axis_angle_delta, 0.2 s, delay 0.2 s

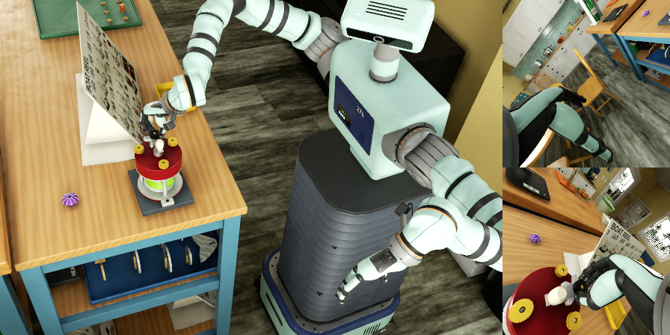R 586 -157 189, 1 0 -100, 56 -83 0, 16, tips 12 26 103, 20 55 105, 5 55 104. L 356 449 248, 0 0 -100, -100 0 0, 81, tips 13 10 103, 18 -89 104, 3 -90 105. Base. Camera 854 865 1188, -33 -60 -73, -91 40 8

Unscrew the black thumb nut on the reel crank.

right position: 0.0 -0.1 0.0; rotation: -0.02 0.04 1.00 11.1; gripper: 0.1; thumb: 0.4 2.4 -0.9; index: -0.2 -1.2 -0.4; middle: -0.1 -1.0 -0.4
left position: 0.0 0.0 0.0
base: 0.0 0.0 0.0
